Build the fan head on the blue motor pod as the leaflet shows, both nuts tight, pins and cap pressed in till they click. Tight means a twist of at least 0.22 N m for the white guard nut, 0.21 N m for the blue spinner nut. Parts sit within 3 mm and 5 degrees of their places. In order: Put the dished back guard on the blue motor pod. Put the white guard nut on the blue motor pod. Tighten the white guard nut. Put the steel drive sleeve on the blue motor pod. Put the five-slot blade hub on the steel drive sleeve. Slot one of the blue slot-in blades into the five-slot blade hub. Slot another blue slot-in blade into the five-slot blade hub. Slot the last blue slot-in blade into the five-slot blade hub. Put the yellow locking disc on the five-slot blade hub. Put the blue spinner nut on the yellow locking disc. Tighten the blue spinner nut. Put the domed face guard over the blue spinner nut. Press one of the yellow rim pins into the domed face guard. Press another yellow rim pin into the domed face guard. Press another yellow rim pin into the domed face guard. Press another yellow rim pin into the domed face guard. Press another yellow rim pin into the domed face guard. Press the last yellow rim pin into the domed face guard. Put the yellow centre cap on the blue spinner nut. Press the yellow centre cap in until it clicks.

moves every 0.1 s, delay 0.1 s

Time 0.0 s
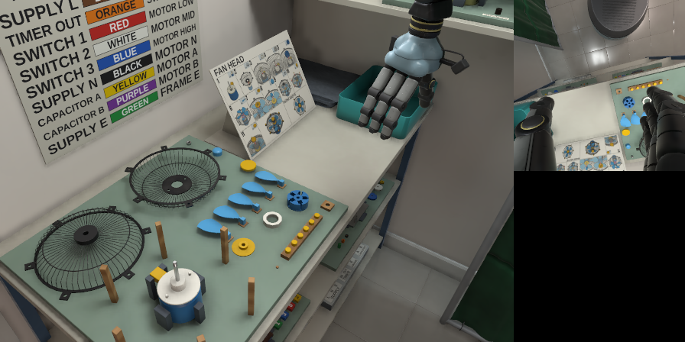C538 R583610445500600500421500439152t500408676i530590678m500590678r470590678e632478362

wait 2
R501500499 B501500500
R502500498 B503500500
R502500497 B504500500
R503500496 B505500500
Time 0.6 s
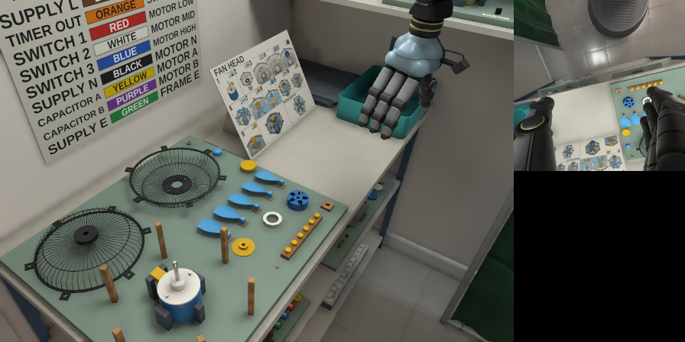C538 R583610445500600500421500439152t500408676i530590678m500590678r470590678e631478362

R504500494 B506500500
R505500494 B507500500
R505500494 B508500500
R506499493 B510500500
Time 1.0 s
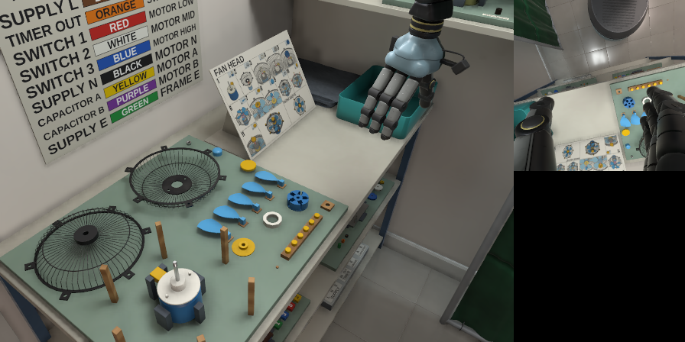C538 R583610445500600500421500438152t500408676i530590678m500590678r470590678e630477362

R506499491 B511500500
R507500491 B512500500
R508500490 B513500500
R508500489 B513500500
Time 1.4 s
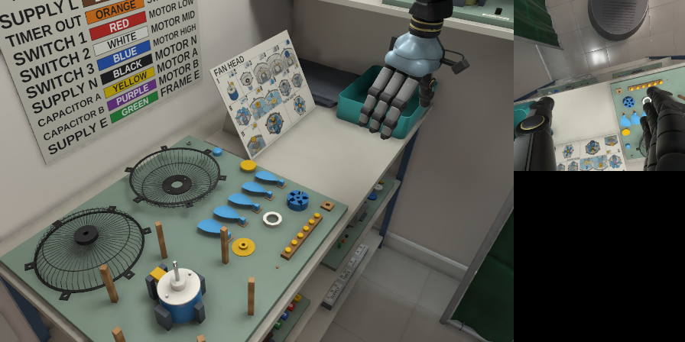C538 R583610445500600500421500439152t500408676i530590678m500590678r470590678e628475362

R508500489 B514500500
R509500488 B515500500
R510500489 B516500500
R510499488 B516500500
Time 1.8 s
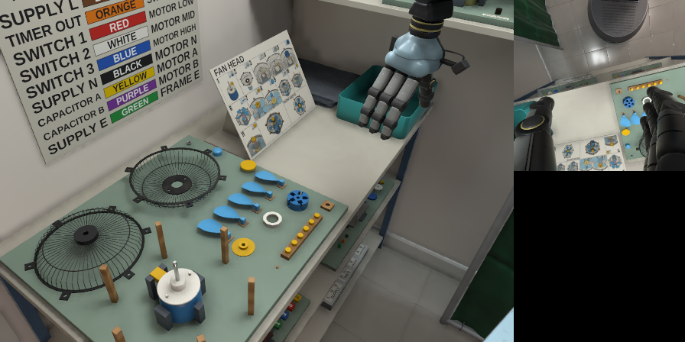C538 R583610445500600500421500439152t500408676i530590678m500590678r470590678e626474362

R510499486 B516500500
R510500487 B517500500
R510500487 B517500500
R510500487 B517500500
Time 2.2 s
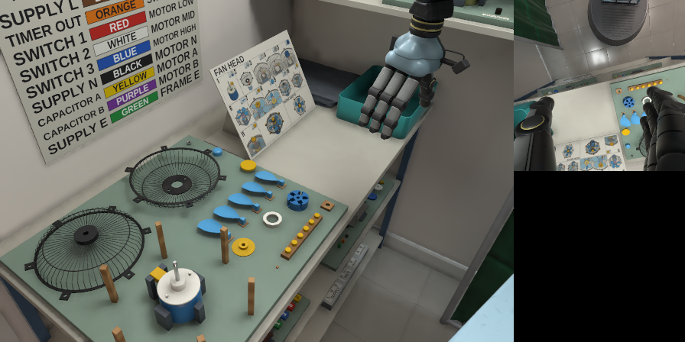C538 R583610446500600500421500439152t500408676i530590678m500590678r470590678e621471362

R511499486 B517500500
R511499486 B518500500
R510500487 B518500500
R510500487 B517500500
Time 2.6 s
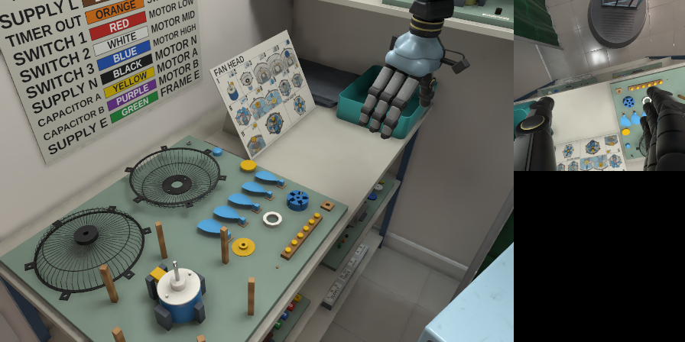C538 R583610446500600500421500439152t500408676i530590678m500590678r470590678e618470361

R510500487 B516500500
R510500487 B516500500
R509500487 B516500500
R509500489 B516500500
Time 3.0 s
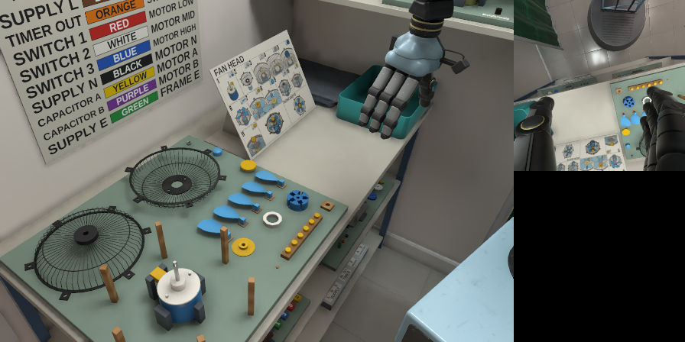C538 R583610445500600500421500439152t500408676i530590678m500590678r470590678e614469361

R509500489 B515500500
R509500489 B514500500
R509499489 B513500500
R508499490 B513500500
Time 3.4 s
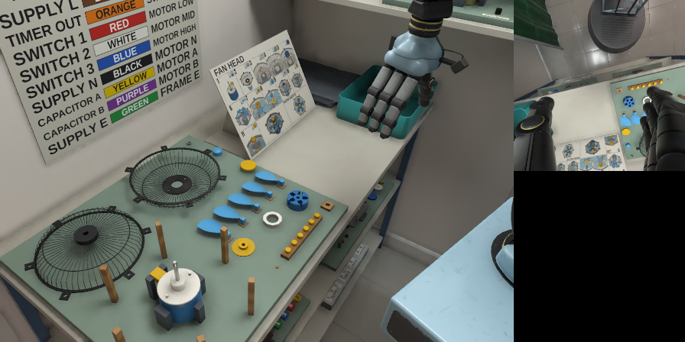C538 R583610446500600500421500439152t500408676i530590678m500590678r470590678e610468361

R507500492 B512500500
R506500493 B511500500
R505500492 B509500500
R505500493 B508500500
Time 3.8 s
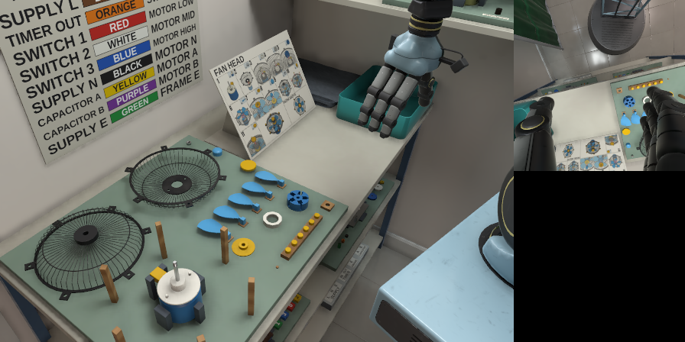C538 R583610446500600500421500439152t500408676i530590678m500590678r470590678e606468360

R504500494 B507500500
R504500495 B506500500
R503500496 B505500500
R502500497 B504500500
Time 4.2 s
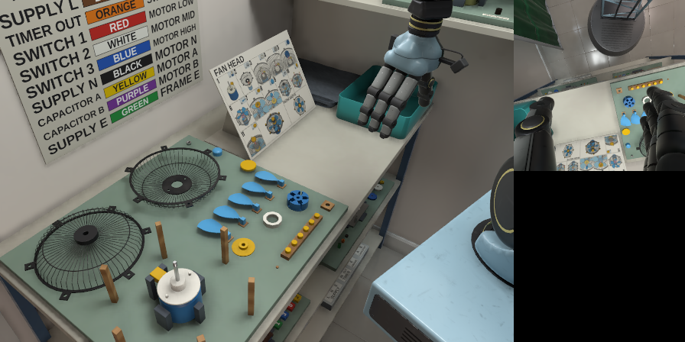C538 R583610446500600500421500439152t500408676i530590678m500590678r470590678e604467360

R501500499
hold
R501499499
hold
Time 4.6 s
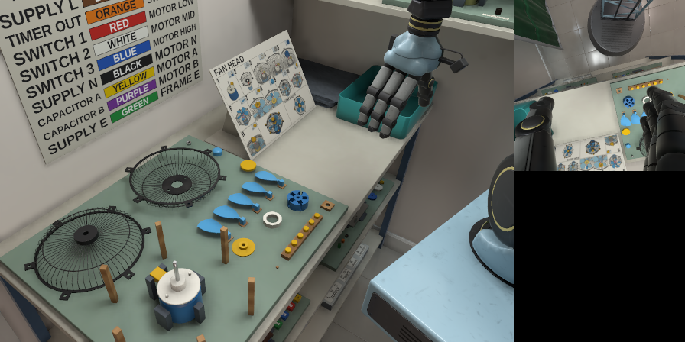C538 R583610446500600500421500439152t500408676i530590678m500590678r470590678e604467360

hold
R500495500t500501500i500499500m500499500r500499500
R499490500t500504500i500496500m500496500r500496500
R494490499501499499500t500507500i500493500m500493500r500493500
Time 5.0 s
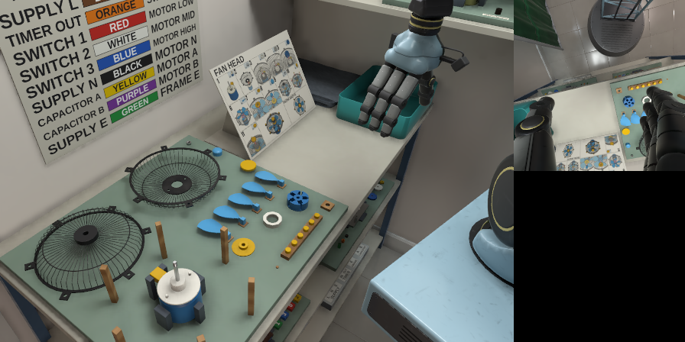C538 R583609446500600500421500439152t500408676i530589678m500589678r470589678e604467359

R488493498501498499500t500509500i500491500m500491500r500491500
R478498497501496498500t500510499i500490499m500490499r500490499
R469501496502495497500t500509499i500490499m500490499r500490499
R461504494503494497500t500507500i500490500m500490500r500490500
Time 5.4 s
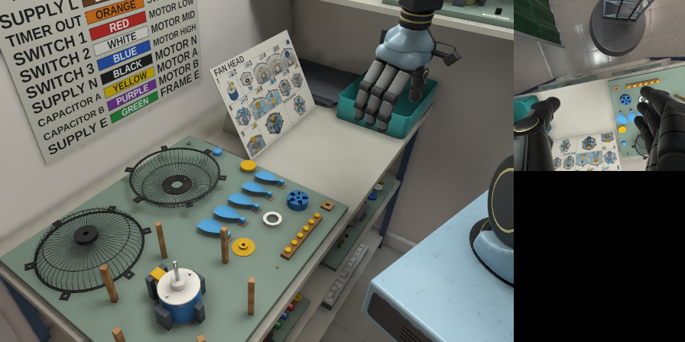C538 R576606445502600502424503435134t500420676i530577678m500577678r470577678e603467357

R455505493504493497500t500506500i500490500m500490500r500490500
R453505493504492496500t500507500i500489500m500489500r500489500
R452506494504492496500t500507500i500489500m500489500r500489500
R452506493504492497500t500508499i500489500m500489500r500489500
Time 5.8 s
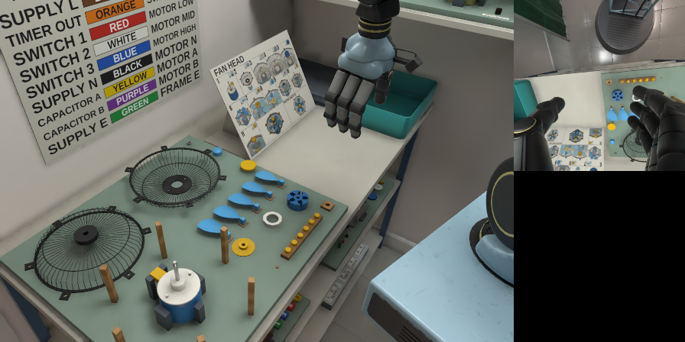C538 R557608442508599508431511428113t500428676i530564678m500564678r470564678e601467360

R452506492504492497500t500508499i500489500m500489500r500489500
R452506492504493497500t500509500i500489500m500489500r500489500
R452506493504493497500t500510500i500489500m500489500r500489500
R452506493505492498500t500511500i500488500m500488500r500488500
